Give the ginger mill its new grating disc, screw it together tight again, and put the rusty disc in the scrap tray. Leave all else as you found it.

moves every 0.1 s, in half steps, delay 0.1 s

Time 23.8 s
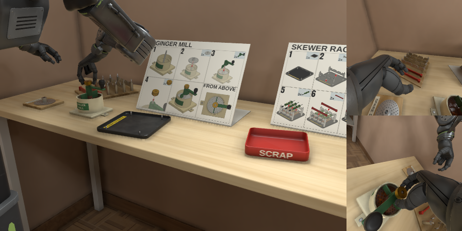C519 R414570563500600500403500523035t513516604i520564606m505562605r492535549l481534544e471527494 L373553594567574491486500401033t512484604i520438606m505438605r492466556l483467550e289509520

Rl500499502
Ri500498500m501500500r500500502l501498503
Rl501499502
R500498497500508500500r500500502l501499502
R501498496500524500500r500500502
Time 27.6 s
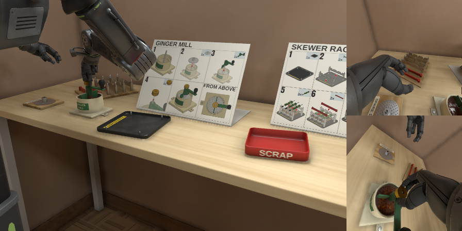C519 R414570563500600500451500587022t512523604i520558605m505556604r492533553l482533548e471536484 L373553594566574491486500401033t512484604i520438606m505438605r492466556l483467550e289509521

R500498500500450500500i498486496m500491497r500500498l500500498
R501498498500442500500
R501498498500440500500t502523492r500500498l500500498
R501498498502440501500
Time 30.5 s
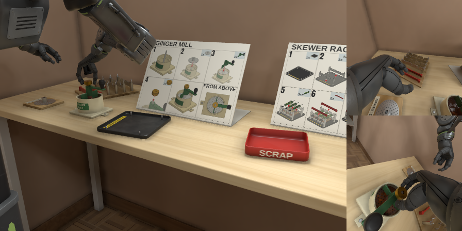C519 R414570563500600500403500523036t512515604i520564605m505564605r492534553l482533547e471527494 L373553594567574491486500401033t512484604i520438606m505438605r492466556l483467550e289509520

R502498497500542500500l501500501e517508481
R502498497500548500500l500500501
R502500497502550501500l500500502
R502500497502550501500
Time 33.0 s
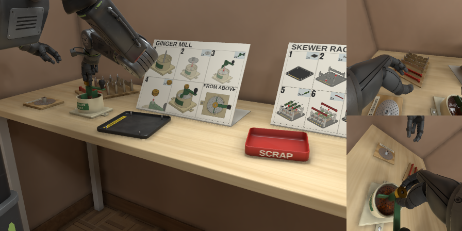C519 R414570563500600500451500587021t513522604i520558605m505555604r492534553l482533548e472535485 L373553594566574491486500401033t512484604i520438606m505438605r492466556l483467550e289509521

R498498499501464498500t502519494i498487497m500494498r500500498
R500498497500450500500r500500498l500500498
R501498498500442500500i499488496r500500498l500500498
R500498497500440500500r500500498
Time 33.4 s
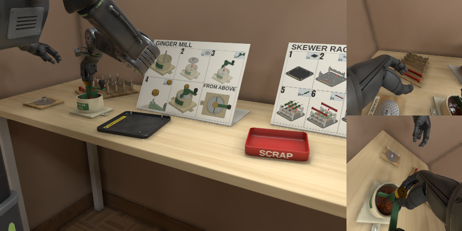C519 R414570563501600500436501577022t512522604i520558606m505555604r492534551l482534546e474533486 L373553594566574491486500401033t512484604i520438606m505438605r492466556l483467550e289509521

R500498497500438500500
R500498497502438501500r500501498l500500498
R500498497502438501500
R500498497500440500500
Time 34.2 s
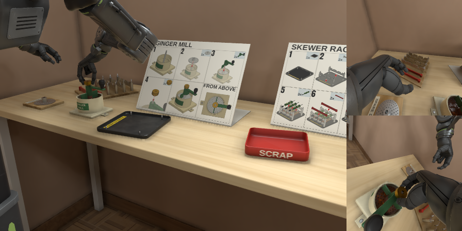C519 R414570563501600500403501525022t512522604i520558605m505555604r492535548l482534543e472526494 L373553594567574491486500401033t512484604i520438606m505438605r492466556l483467550e289509520

Rt503521493i498487496m499493497r500501499
Rt503524491i498485495m499492496
Rt504527490i498484495m500490496
Rt503522492i498487496m500492497
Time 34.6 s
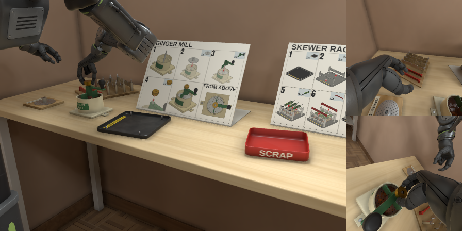C519 R414570563501600500403500523021t513522604i520557605m504555604r491536547l482535543e472525495 L373553594567574491486500401033t512484604i520438606m505438605r492466556l483467550e289509520

Rt501508498i499496499m500498499
Rt500499500i500501500m500501500
Rt500499500i500502500m500502500
Rt501498500i500502500m500502500
Rt501498500i500502500m500502500
Rt501497500i500503500m500503500
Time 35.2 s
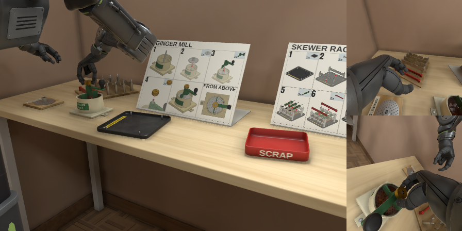C519 R414570563501600500403501523028t513519604i520561605m505558604r491536547l482535543e472525495 L373553594567574491486500401033t512484604i520438606m505438605r492466556l483467550e289509520

Ri500501500m500502500
Rt500498500m500502500r500500502l500500501
Rm500502501r500499503l500499504
Rr500497504
Rm501502501r500498505l500499502
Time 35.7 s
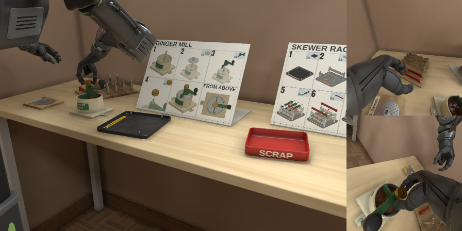C519 R414570563501600500403501523031t513517604i520561605m505561605r491535549l482534545e472525495 L373553594567574491486500401033t512484604i520438606m505438605r492466556l483467550e289509520

R500498490r500500503l500500501
R492498458r500500503l501500501
R482498435
R467498467r500500502l500500501
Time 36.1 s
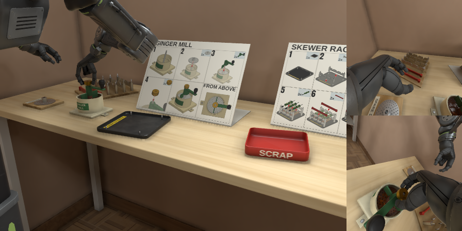C519 R412570559501600501403501523032t513517604i520561605m506562605r492534554l482533548e474527492 L373553594567574491486500401033t512484604i520438606m505438605r492466556l483467550e289509520

R463498525499504502500r500500502l500500501
R492498577l500500501
R531498594500506500500l500500501
R564498554502506501500t493504500l500500501
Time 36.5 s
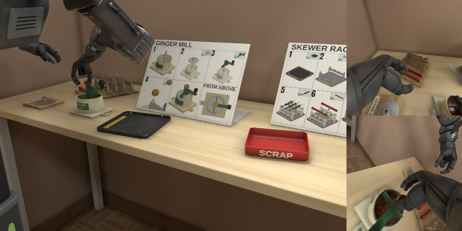C519 R410570565501600499403501525041t523508604i520561605m506562605r492534555l482533549e468525497 L373553593566574491486500401033t512484604i520438606m505438605r492466556l483467550e289509521

R571498499502506501500t490510500
R541498433501506498500t496505500e568514444
R496496396501508498500t499501500e564524436
R450498414500506500500e522522464
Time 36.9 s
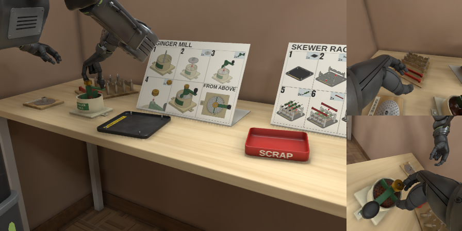C519 R418570565501600501404500529036t513517604i518569606m506562605r492534556l482533549e473525495 L373554595567574490486499401033t512484604i520438606m505438605r492466556l483467550e289509521

R429500458499506502500i501489499
R448500531499504502500m501492498
R484500586499506502500i500499500m500498499
R536500591500506500500i500501500
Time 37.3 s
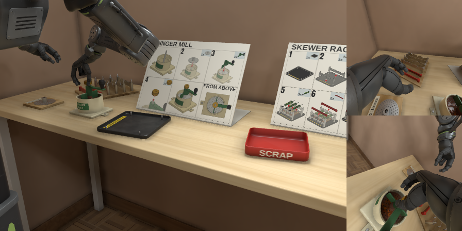C519 R409569559500600500405500532032t512517604i520561605m506562605r492534556l482533549e474528492 L373553593566574491486500401033t512484604i520438606m505438605r492466556l483467550e289509520

R572498558501506498500m500501501
R567498491503506500500t489511500
R538498428502506501500t497505499
R486496401502508501500t500501500
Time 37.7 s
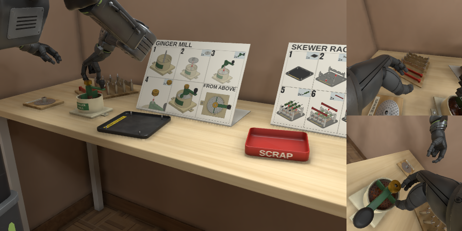C519 R417570567501600500406501535033t512517605i520562605m506562606r492534556l482533549e471525496 L373554594567574490486499401033t512484604i520438606m505438605r492466556l483467550e289509521

R440496414500506500500
R430498469498506499500i501488500
R446498537i500496500m501492498
R495500585499506502500i500499500m500498499
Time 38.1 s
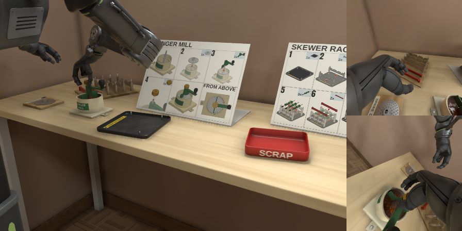C519 R409569558501600501408501539032t513517604i520561605m506562606r492534556l482533549e474529491 L373553593566574491486500401033t512484604i520438606m505438605r492466556l483467550e289509520

R544500594499506502500i500501500
R573498546500506500500
R573500488503506500500t489510499
R530498428503506500500t496505499e564514443
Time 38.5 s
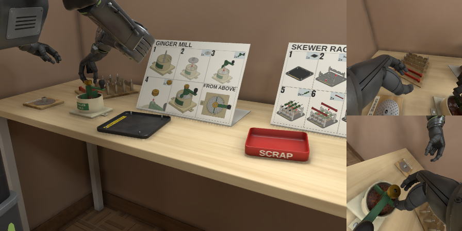C519 R415569568500600499409501542035t514514605i520562605m506562605r492534556l482533549e470526496 L373553594567574491486500401033t512484604i520438606m505438605r492466556l483467550e290509521

R480496399503506500500t499501500
R437496424500506500500
R422498470497506500500i501489500
R455498539499506502500i500495500m501492499
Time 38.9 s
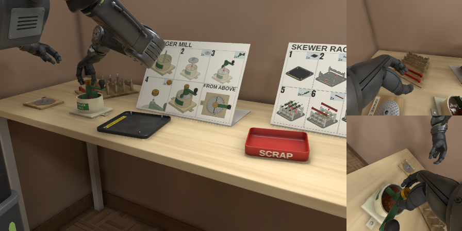C519 R413569558501600501411501545035t512517604i520564605m505565606r492534556l482533549e478528488 L373553594567574491486500401033t512484604i520438606m505438605r492466556l483467550e289509520

R500500588499506502500i500499500m500498500
R551500585500506500500
R580498547500506500500
R566500480502506501500t489511500
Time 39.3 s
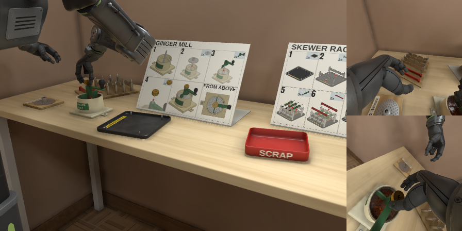C519 R414569568501600499413501549036t515513605i520562605m505561605r492534556l482533549e472526494 L373553593567574491486500401033t512484604i520438606m505438605r492466556l483467550e290509521

R527498422502506501500t496505499
R470498404503506500500t499502500
R427496424500506500500
R426498481498504499500t501499500i501488499
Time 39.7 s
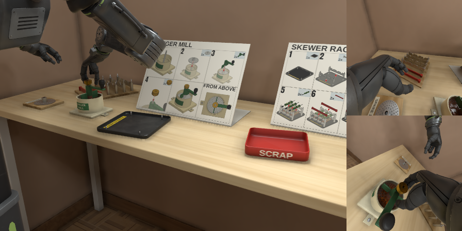C519 R414569559501600501415500552037t512517605i520565606m504568606r492534556l482533549e478530487 L373554594566574490486500401033t512484604i520438606m505438605r492466556l483467550e289509520

R453498545500506500500m501492499
R511498584500506500500i500499500m500498500
R559500583499506502500
R582498535500506500500m500501500
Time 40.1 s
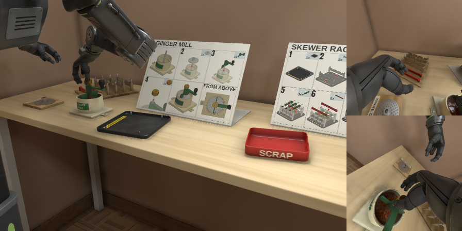C519 R411569566501600499417501555041t524508605i520561605m505561605r492534556l482533549e471528493 L373553593567574491486500401033t512484604i520438606m505438605r492466556l483467550e289509521

R571498476502506501500t488510500i500501500
R517500425503506500500t496505500
R463496404503506500500
R423496436500506500500i501498500
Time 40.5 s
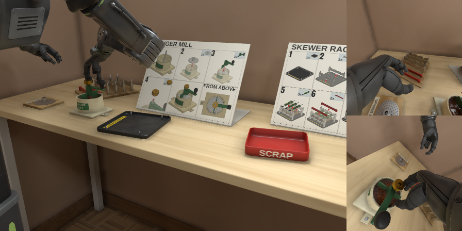C519 R418569563501600501419500558036t512517605i518569606m505562605r492534556l482533549e477528489 L373554594566574490486499401033t512484604i520438606m505438605r492466556l483467550e289509521

R420498479497506500500i501488500
R467498517t500499500i501495500m501492499
R520498536i500499500m500498500
R541500532
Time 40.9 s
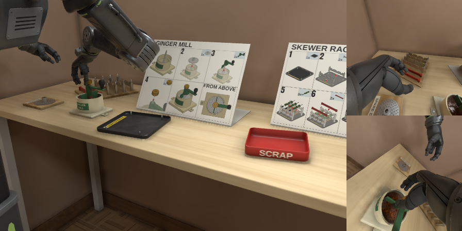C519 R409569559501600500420501560032t512517605i520561606m505562605r492534556l482533549e474531488 L373553593567574491486500401033t512484604i520438606m505438605r492466556l483467550e289509520

R535500517
hold
hold
hold
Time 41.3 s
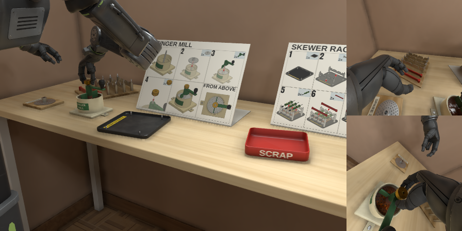C519 R414569563500600500420500561033t512516605i520562606m505562606r492534556l482533549e475530489 L373553594566574491486500401033t512484604i520438606m505438605r492466556l483467550e289509521

hold
R478500470
R458500453
R459500484
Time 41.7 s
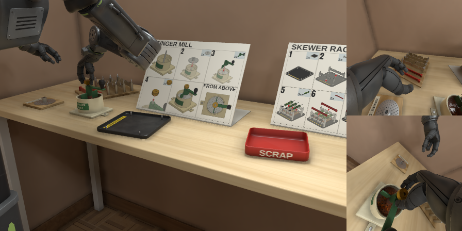C519 R411569560500600500420501561033t512516605i520562606m505562606r492534556l482533549e475531488 L373553594567574491486500401033t512484604i520438606m505438605r492466556l483467550e289509520

R478498539500502500500
R527498574500504500500
R568498572500506500500
R585498525t494505500e536480492
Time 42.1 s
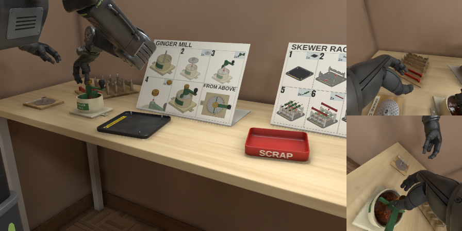C519 R411569566501600499421501562042t524507605i520562606m505562606r492534556l482533549e471529492 L373553593567574491486500401033t512484604i520438606m505438605r492466556l483467550e289509521

R571498474503504500500t488511499
R514500425503504500500
R458498407503504500500t499501500
R419496441500504500500
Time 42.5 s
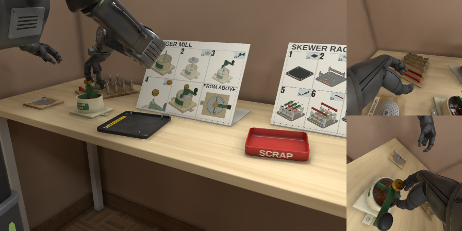C519 R417569562501600501423500564037t512518604i518572606m505563606r492534556l482533549e478530486 L373554594566574490486499401033t512484604i520438606m505438605r492466556l483467550e289508520

R416498488497504500500t501499500i502489499
R463496548i501495499m501492498
R521498584500504500500i500499500
R570500569500506500500m501500500
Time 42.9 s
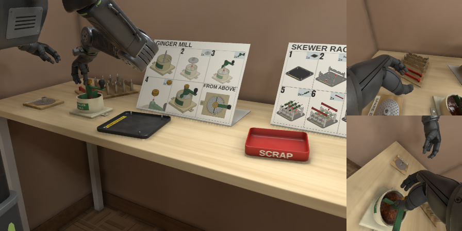C519 R408569563501600499425501566034t518514605i520561605m505561605r492534556l482533549e472530491 L372553593567574491486500401033t512484604i520438606m505438605r492466556l483467550e289508520

R592498528m500501500
R566498470502506501500t489509500
R511500420t495506500
R449498415502504501500t498502500
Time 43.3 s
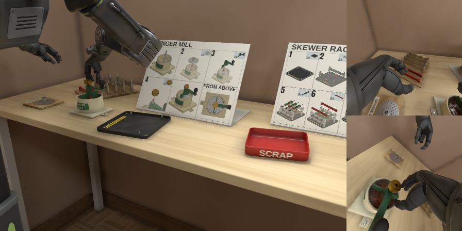C519 R419569564501600500427500568034t514516604i519564606m505562605r492534556l482533549e478530487 L373554594566574490486499401033t512484604i520438606m505438605r492466556l483467550e289509521

R411496442500504500500t499500500
R421498498i501488499m501498500
R464498550498504499500i501495499m501492499
R529498580500504500500i501499500m501498500
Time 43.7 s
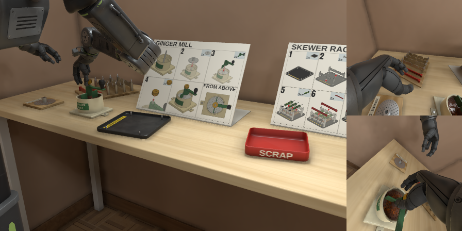C519 R408569559501600500428501570033t512517604i519562605m505563605r492534556l482533549e475532486 L373553593567574491486500401033t512484604i520438606m505438605r492466556l483467550e289508520

R578500570500506500500
R589498518i500501500
R570498465503506500500t488510500
R503500424t496505500
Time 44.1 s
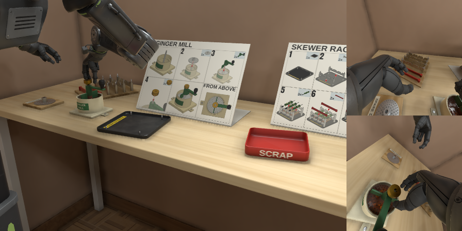C519 R419569566501600499430501572034t513515605i520562605m506562605r492534556l482533549e476530488 L373554594566574490486500401033t512484604i520438606m505438605r492466556l483467550e290509521

R450496414502504501500t499502500
R446498459
R471498505i501488500
R501498528t500499500i500495500m500490499
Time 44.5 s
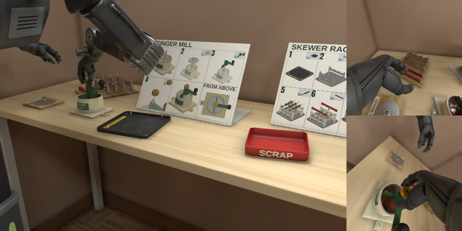C519 R412569559501600500432500573034t512517605i520563605m506566606r492534556l482533549e476533485 L372553594567574491486500401033t512484604i520438606m505438605r492466556l483467550e289508520

R509498527i500499500m499493499
hold
Rm500500499
Rm500502500
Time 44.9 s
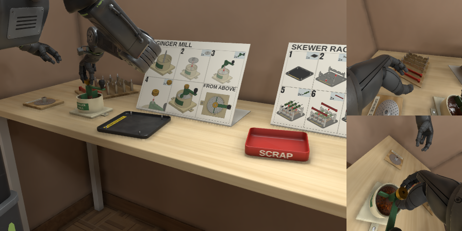C519 R414569563500600500432500573031t512517605i520561605m505560605r492534556l482533549e475532487 L373553594566574491486500401033t512484604i520438606m505438605r492466556l483467550e289509521

hold
hold
hold
Rt500506500i500495500m500495500l501499501
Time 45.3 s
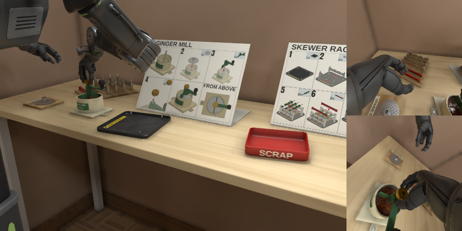C519 R413569562500600500432500573033t512516605i520561605m505562605r492534556l482533549e475531487 L373553593567574491486500401033t512484604i520438606m505438605r492466556l483467550e289508520

Rt500512500i500489500m500489500
Rt501505500i500498500m500498500
Rt501510498i499497499m500497499r500500498l500500499
Rt502517495i498495498m500495497l500500498
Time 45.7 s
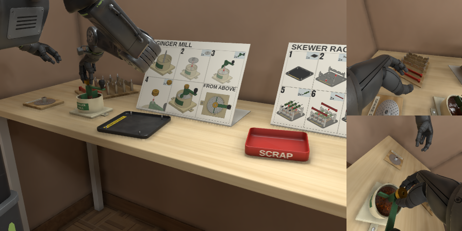C519 R414569563500600500432500573025t512520605i521558606m505558606r492534556l482533550e475531487 L373553594567574491486500401033t512484604i520438606m505438605r492466556l483467550e289509521

Rt502518494i498491498m500492497r500500497l501500498
Rt502519494i499489497m500490496l501500498
Rr500500498l501500498
Rm500491497r500500498
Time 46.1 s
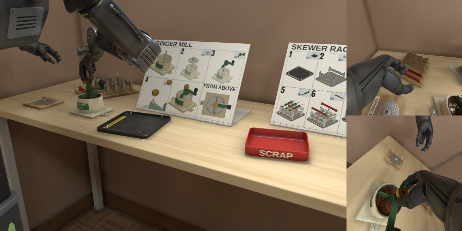C519 R414569563500600500432500573023t512522604i520558605m505557605r492534553l483533548e475532487 L373553594566574491486500401033t512484604i520438606m505438605r492466556l483467550e289509520

Rr500500498l500500498
R500498497500492500500
R501496498500478500500r500500498l500500498
R501496498500464500500
